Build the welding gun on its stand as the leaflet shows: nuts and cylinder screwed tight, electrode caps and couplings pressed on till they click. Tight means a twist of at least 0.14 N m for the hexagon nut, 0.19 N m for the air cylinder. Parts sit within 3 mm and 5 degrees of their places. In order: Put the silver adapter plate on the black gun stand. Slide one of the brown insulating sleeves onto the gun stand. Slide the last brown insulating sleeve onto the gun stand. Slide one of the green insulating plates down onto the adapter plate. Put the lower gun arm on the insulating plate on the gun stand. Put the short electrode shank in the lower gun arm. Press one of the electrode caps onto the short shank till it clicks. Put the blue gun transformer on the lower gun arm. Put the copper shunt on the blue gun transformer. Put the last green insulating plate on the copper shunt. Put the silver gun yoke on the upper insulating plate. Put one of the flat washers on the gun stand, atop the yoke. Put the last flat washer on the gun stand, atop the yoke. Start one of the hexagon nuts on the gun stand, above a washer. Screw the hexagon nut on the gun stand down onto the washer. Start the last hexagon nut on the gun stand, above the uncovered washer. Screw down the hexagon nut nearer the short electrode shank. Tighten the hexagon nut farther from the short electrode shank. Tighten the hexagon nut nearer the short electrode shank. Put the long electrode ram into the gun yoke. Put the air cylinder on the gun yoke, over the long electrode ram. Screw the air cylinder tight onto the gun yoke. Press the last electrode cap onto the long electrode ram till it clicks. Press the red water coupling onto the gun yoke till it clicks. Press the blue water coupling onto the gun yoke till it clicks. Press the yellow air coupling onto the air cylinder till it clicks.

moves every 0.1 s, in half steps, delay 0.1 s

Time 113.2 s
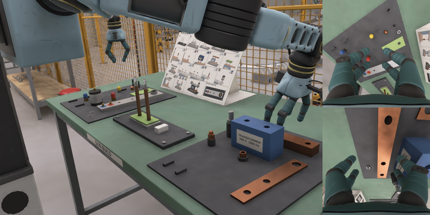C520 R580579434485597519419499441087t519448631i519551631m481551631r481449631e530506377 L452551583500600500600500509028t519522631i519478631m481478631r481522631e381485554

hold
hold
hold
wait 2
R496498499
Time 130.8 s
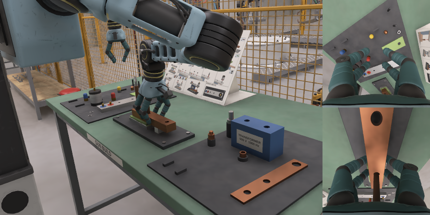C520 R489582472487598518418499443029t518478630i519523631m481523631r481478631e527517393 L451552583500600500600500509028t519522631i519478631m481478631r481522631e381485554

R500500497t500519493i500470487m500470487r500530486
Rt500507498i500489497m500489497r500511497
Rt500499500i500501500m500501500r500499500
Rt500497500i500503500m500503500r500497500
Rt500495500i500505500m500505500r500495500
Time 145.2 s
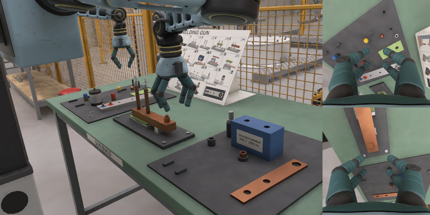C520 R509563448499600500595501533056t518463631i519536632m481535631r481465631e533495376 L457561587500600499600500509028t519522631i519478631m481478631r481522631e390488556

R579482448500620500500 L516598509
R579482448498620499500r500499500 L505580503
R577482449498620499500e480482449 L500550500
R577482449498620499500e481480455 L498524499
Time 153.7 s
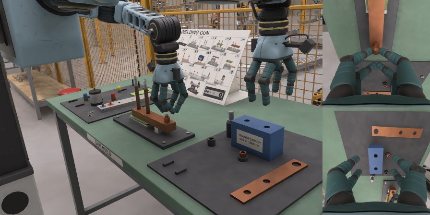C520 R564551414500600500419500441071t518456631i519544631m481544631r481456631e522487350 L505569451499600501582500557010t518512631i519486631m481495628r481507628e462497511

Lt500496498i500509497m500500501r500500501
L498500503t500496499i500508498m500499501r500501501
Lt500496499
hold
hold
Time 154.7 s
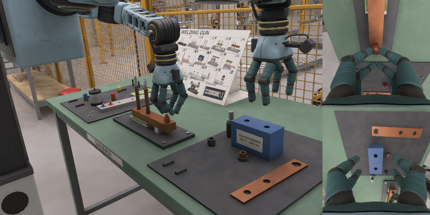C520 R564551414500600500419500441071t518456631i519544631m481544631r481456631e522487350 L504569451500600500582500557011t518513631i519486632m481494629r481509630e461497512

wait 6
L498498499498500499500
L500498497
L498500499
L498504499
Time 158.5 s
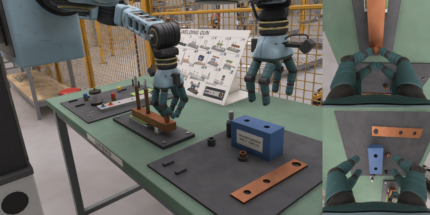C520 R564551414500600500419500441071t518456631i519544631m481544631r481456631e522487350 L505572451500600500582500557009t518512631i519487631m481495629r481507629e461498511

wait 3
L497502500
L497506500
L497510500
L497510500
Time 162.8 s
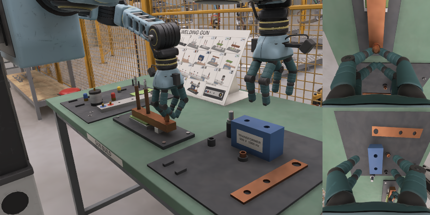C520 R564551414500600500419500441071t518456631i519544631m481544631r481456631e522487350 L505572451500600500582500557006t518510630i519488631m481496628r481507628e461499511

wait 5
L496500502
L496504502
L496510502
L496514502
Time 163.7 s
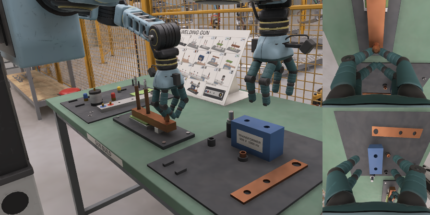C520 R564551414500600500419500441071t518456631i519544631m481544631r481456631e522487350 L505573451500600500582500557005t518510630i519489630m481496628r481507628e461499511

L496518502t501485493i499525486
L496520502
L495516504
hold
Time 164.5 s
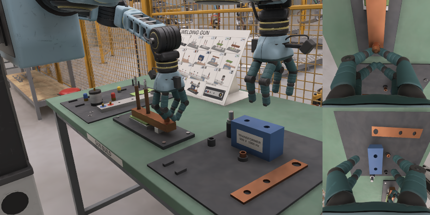C520 R564552414500600500419500441071t518456631i519544631m481544631r481456631e522487351 L505574451500600500582500557005t518510630i519489630m481496628r481507628e461499511

hold
R494496501
Lt500488494i500519489m500518489r500482490
Li500518490
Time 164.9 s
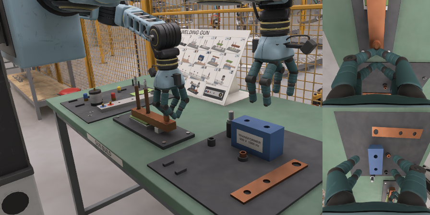C520 R564552414500600500419500441071t518456631i519544631m481544631r481456631e522487350 L505572450500600500582500557000t518506629i519495628m481496628r481507628e461499511

Lt500501503i500499503m500499503r500501503
Lt500500503
Li500501502m500500502r500500502
Lt501497500i500503500r500496500
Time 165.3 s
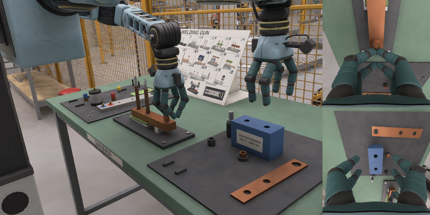C520 R564551414500600500419500441071t518456631i519544631m481544631r481456631e522487351 L505572450500600499582500557000t518507630i519494630m481495630r481508630e461498512

Lt501494497i500509496m500509496r500491496
Lt501487494i500518491m500518491r500482491
Lt501482490i500526484m500526484r500475485
Lt501484491i500524486m500523486r500477487
L494500505t501494496i500512493m500511493r500488493
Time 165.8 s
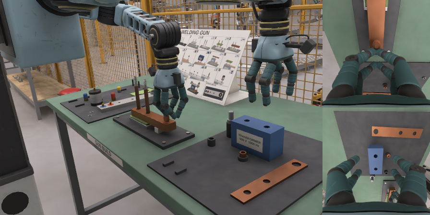C520 R564551414500600500419500441071t518456631i519544631m481544631r481456631e522487351 L505572450500600500582500557000t518505631i519494631m481496631r481507631e461498511

Lt501507500i500496499m500495499r500502499
Lt501512501i500489500m500489500r500508500
Lt501512502
Lt501510502i500489502
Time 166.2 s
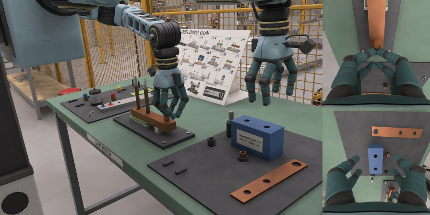C520 R564551414500600500419500441071t518456631i519544631m481544631r481456631e522487351 L505572451500600500582500557004t518511630i519491630m481490630r481510630e461498511

Lt500506501i500493501
Lt500501500i500498500
Lt500505500i500494500m500492500r500508500
L497502500
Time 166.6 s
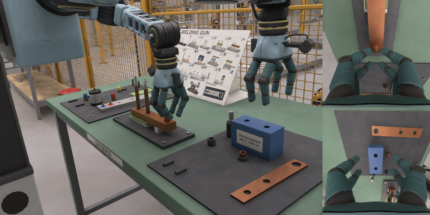C520 R564551414500600500419500441071t518456631i519544631m481544631r481456631e522487351 L505572451500600500582500557019t519518631i519483631m481485631r481515631e461498512

L496502502
hold
hold
hold
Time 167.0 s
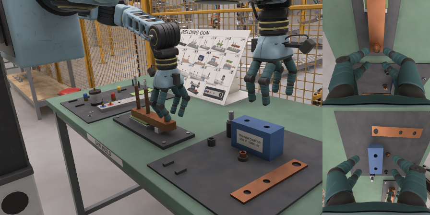C520 R564551414500600500419500441071t518456631i519544631m481544631r481456631e522487350 L505572451500600500582500557028t519522631i519478631m481478631r481522631e461498512

hold
hold
hold
L496500499
hold
hold
hold
L497498500
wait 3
L497502505
L495506507t500494500i500505500m500504500r500496500
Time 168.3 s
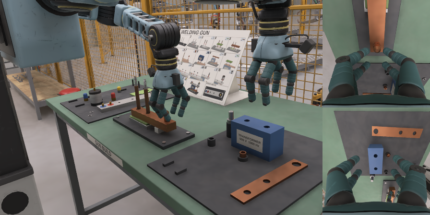C520 R564551414500600500419500441071t518456631i519544631m481544631r481456631e522487350 L504573451500600500582500557028t519522631i519478631m481478631r481522631e461499511

L495506507
Lt500494499i500505500m500504500r500496500
Lt500494499i500505500m500504500r500496500
Lt500494500i500505500m500504500r500496500
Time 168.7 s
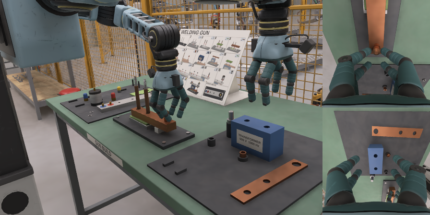C520 R564551414500600500419500441071t518456631i519544631m481544631r481456631e522487350 L504573452500600500582500557017t519516631i519482631m481481631r481518631e461499512

Li500505500m500504500r500496500
Lt500501500i500500499m500504500r500496500
Li500500499m500504500r500496500
Lm500504500r500496500
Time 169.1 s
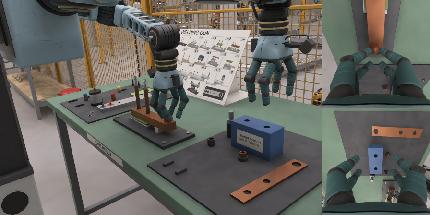C520 R564551414500600500419500441071t518456631i519544631m481544631r481456631e522487350 L504573452500600500582500557014t519514632i519484631m481486631r481514631e461499512

Lt500496499i500505499m500502499r500498499
L497498500t500491498i500511497m500507497r500493497
L497496500t500488496i500516494m500512494r500488494
L497494500t500488495i500517493m500512494r500488494
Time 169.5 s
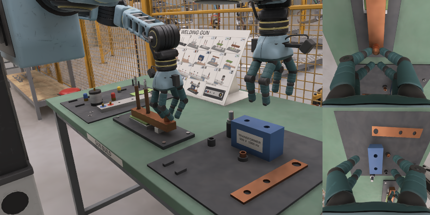C520 R564551414500600500419500441071t518456631i519544631m481544631r481456631e522487350 L504573452500600500582500557011t519513631i519485631m481491629r481509629e461499512

L497492500i500518493m500509496r500490496
L497492500
hold
Lr500492496
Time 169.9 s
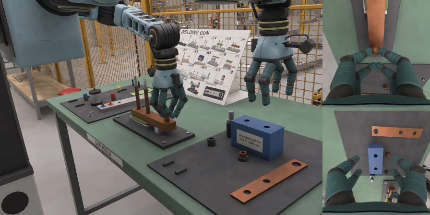C520 R564551414500600500419500441071t518456631i519544631m481544631r481456631e522487350 L504573452500600500582500557010t519512631i519485631m481494628r481505628e461499512

hold
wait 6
L497502500t500488495i500522490m500511495r500489495
L497504500t500483492i500529485m500518490r500482490
L497506500t500482492i500530484m500519489r500482489
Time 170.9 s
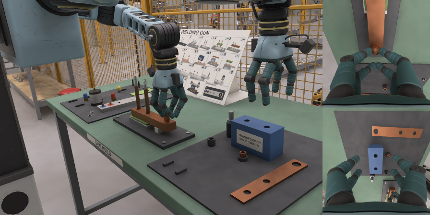C520 R564551414500600500419500441071t518456631i519544631m481544631r481456631e522487350 L504573452500600500582500557010t519512631i519486631m481494628r481505628e461498512

L497506500t500482491i500529484r500482489
hold
L496500502t500487494i500522489m500514492r500487492
Lt500495499i500508498m500505498r500495498
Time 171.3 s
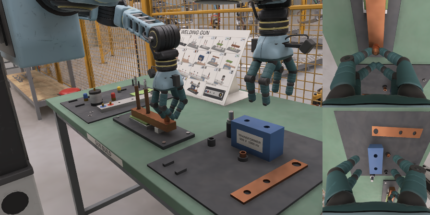C520 R564551414500600500419500441071t518456631i519544631m481544631r481456631e522487350 L504574452500600500582500557009t519511630i519486631m481494628r481505628e461499512

L496496502t500501500i500499500m500499500r500501500
Lt500503500i500497500m500497500r500503500
L497498500t500505500i500495500m500495500r500505500
Lt500517500i500483499m500482502r500519502
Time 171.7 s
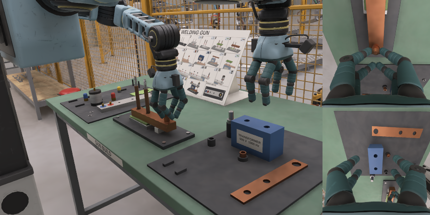C520 R564551414500600500419500441071t518456631i519544631m481544631r481456631e522487350 L504573452500600500582500557015t519514631i519483632m481492628r481507628e461499512

Lt500519499i500482499m500478502r500523502
Lt500515500i500487500m500480502r500521502
Lt500506500i500494500
hold
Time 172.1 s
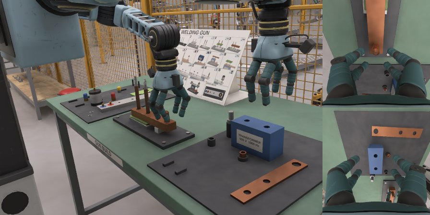C520 R564551414500600500419500441071t518456631i519544631m481544631r481456631e522487350 L504573452500600500582500557049t519533631i519468631m481472631r481528631e461499512

L497502500m500497500r500503500
L497514498
L498528496
L500538497
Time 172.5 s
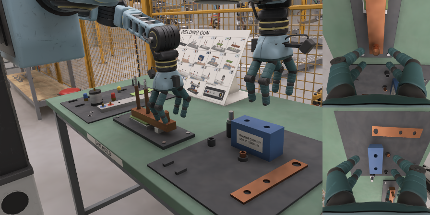C520 R564551414500600500419500441071t518456631i519544631m481544631r481456631e522487350 L504575452500600500582500557050t519533631i519467631m481468631r481532631e461499512

L498540499
L497532500
L496522502
L497512500
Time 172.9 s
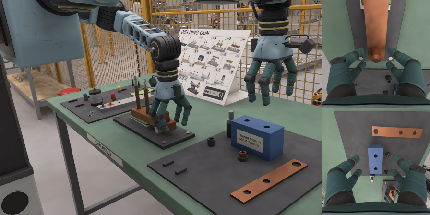C520 R564551414500600500419500441071t518456631i519544631m481544631r481456631e522487350 L504581451500600500582500557050t519533631i519467631m481468631r481533631e461502510

hold
hold
Lt500494500i500506500m500506500r500494500
Lt500488500i500512500m500512500r500488500
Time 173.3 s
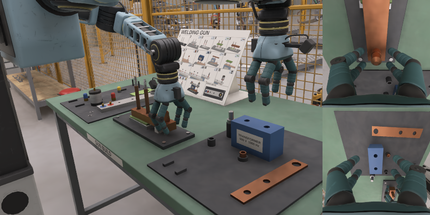C520 R564551414500600500419500441071t518456631i519544631m481544631r481456631e522487350 L505582451500600500582500557050t519533631i519467631m481468631r481532631e460503510

Lt500488500i500512500
Lt500495499i500509498m500508499r500492499
Lt500489496i500518494m500516495r500483495
Lt500482492i500529487m500525488r500474488
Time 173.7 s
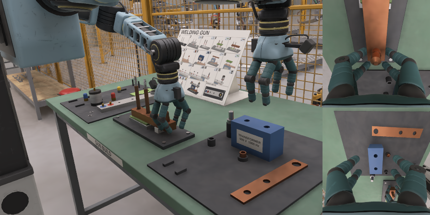C520 R564551414500600500419500441071t518456631i519544631m481544631r481456631e522487350 L505582451500600500582500557033t519524631i519475631m481479630r481521631e460503510

Lt500480492i500530486m500525488r500475488
Lt500478492i500533486m500519491r500481491
Lt500479493i500531487m500511496r500489496
L497496498t500480493i500530487m500509496r500491496
L496496495t500481494i500528489m500508497r500492497
Lt500483494i500526490m500506497r500494497
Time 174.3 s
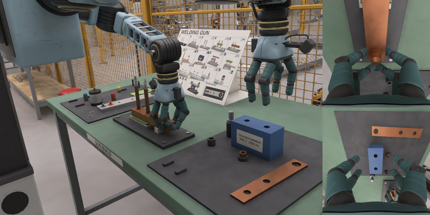C520 R564551414500600500419500441071t518456631i519544631m481544631r481456631e522487350 L505582451500600500582500557030t519522630i519477631m481494625r481505626e460503510

L498498496t500485495i500524491m500504498r500496498
L498498496t500486496i500522493m500503499r500498499
Lt500487496i500521493m500501499r500499499
Lt500487497i500520494m500501500r500499500
Lt500488497i500519494r500499500
Lm500501500r500499500
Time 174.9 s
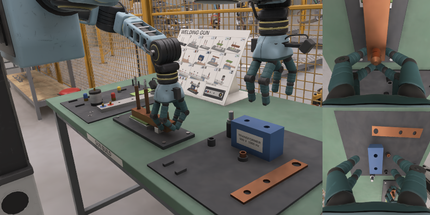C520 R564551414500600500419500441071t518456631i519544631m481544631r481456631e522487350 L504582451500600500582500557030t519523631i519477631m481493626r481507626e461503509

Li500518494m500500501r500500499
Lt500489497i500516495m500499500r500501500
Lm500498500r500502500
Li500515495m500498500r500502501
Li500516495m500499500r500501500
Lt499488496i500518494m500502499r500498499
Lt499487496i500520494m500504499r500497499
L501498496t500486496i500520493r500496499
Lm500503499
Lt500487496m500501499r500498499
Lt500493498i500511497m500501500r500499500
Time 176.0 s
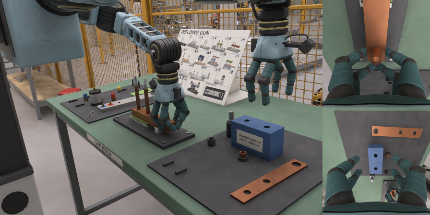C520 R564551414500600500419500441071t518456631i519544631m481544631r481456631e522487350 L505582451500600500582500557030t519523631i519476631m481493626r481507626e461503509

L497498498t500499500i500501500m500501500r500501500
L496498499t500502500i500498500m500498500r500502500
Lt500504500i500496500m500496500r500504500
Lt500509500i500491500m500484502r500515502
Lt499512500i500490500m500480504r500520504
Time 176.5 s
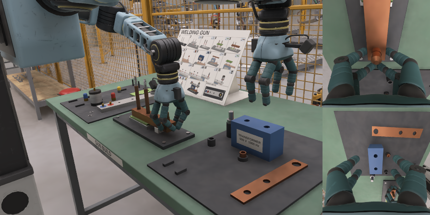C520 R564551414500600500419500441071t518456631i519544631m481544631r481456631e522487350 L505582450500600500582500557037t519526631i519474631m481491626r481509626e461503509

Lt499507500i500494500m500481504r500519504
Lt500501500i500498500m500487503r500514503
L497498500t500498500m500492501
L497490500
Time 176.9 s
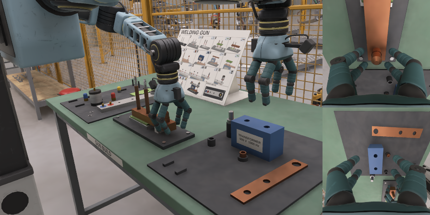C520 R564551414500600500419500441071t518456631i519544631m481544631r481456631e522487350 L505582451500600500582500557052t518534631i519467631m481471631r481529631e461503509

L497478500m500497500r500503500
L497464500
L497454500
L497462500
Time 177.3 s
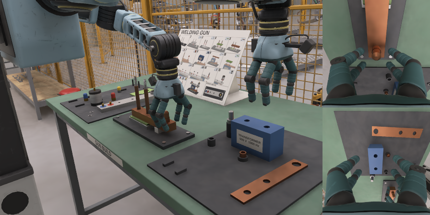C520 R564551414500600500419500441071t518456631i519544631m481544631r481456631e522487350 L505579451500600500582500557051t518533631i519467631m481468631r481532631e461502510

L497478500
hold
hold
hold
hold
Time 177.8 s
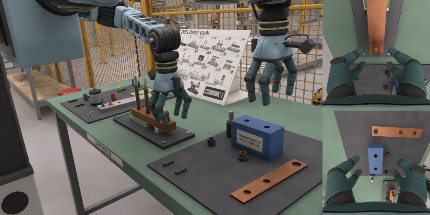C520 R564551414500600500419500441071t518456631i519544631m481544631r481456631e522487350 L505575451500600500582500557051t518533631i519467631m481467631r481533631e461500511

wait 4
R489514512 L497466500
R480532525 L497430500
R471556538 L497388500
R466570545 L496362502
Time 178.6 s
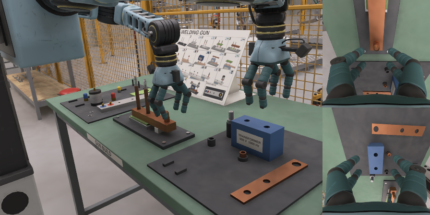C520 R562555417500600500419500441071t518456631i519544631m481544631r481456631e523488351 L505568450500600500582500557051t518533631i519467631m481467631r481533631e461498512

R472570536 L493354510500496500500
R481558521 L488364524500492500500
R490536507 L477396553500480500500
L464434582502468501500
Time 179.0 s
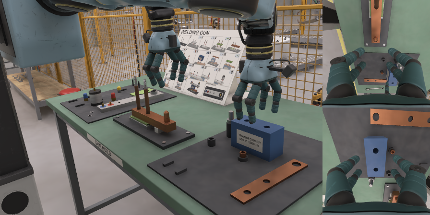C520 R558566422500600500419500441071t518456631i519544631m481544631r481456631e525491356 L504545453501600499580499560050t518533631i519467631m481467631r481533631e461487516

L452470616500456503500
R496500502 L445496640500448503500
L442510652499444502500
L438518654500444503500
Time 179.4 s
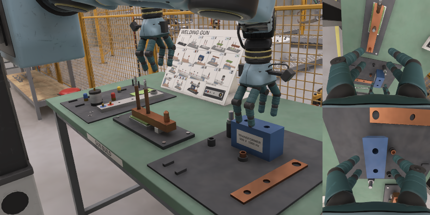C520 R558567422500600500419500441071t518456631i519544631m481544631r481456631e525492356 L497540472501600500563500578050t518533631i519467631m481467631r481533631e452483531

L438518654500442503500
L438518654500442503500
L438518654502442501500
L438518654502442501500e370498553
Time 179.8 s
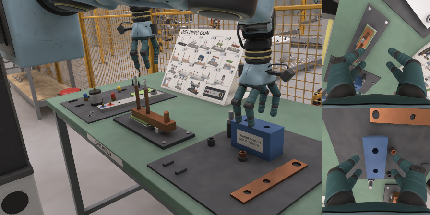C520 R558567422500600500419500441071t518456631i519544631m481544631r481456631e525492356 L487542498501600499534500594050t518533631i519467631m481467631r481533631e432485548

L436518656502442501500
L436518656500442503500
L436518656500442503500
L438518654502442501500
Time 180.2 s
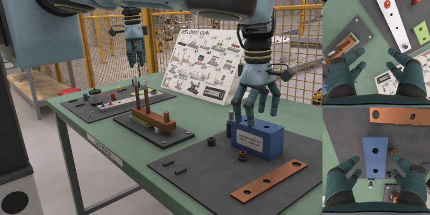C520 R558567422500600500419500441071t518456631i519544631m481544631r481456631e525492356 L477545524501600499501501600050t518533631i519467631m481467631r481533631e409485555

L439518655502440501500
L436518656502440501500
L436520656502442501500
L439518653502444501500
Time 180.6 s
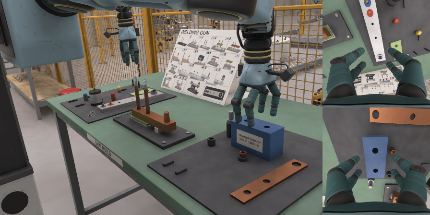C520 R558567422500600500419500441071t518456631i519544631m481544631r481456631e525492356 L467548550501600499467501594050t518533631i519467631m481467631r481533631e392486556

L446516631503450502500e469498495
L457512602503460502500e482494497
L473506562
L485502528502488501500
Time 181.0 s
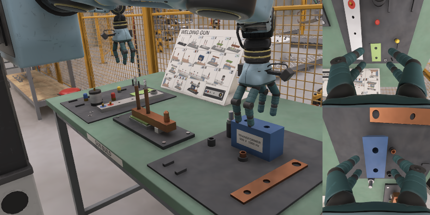C520 R558567423500600500419500441071t518456631i519544631m481544631r481456631e525492356 L459551571500600500443500582050t518533631i519467631m481467631r481533631e385486555

L494500508
hold
hold
hold
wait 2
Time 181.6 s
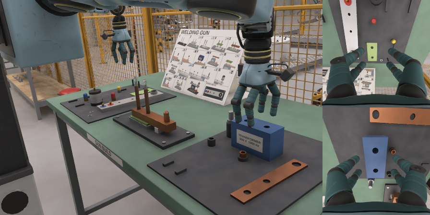C520 R558567423500600500419500441071t518456631i519544631m481544631r481456631e525492356 L458551573500600500440500580050t518533631i519467631m481467631r481533631e385486555

hold
L500500497
hold
hold
L498498499
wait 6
R500510500
R502522501
R502540501
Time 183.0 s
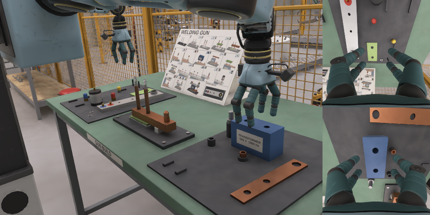C520 R558568423500600500419500441071t518456631i519544631m481544631r481456631e525492356 L458551573500600500440500580050t518533631i519467631m481467631r481533631e385486555

R500550500
R498548499
R500540497
R497528498
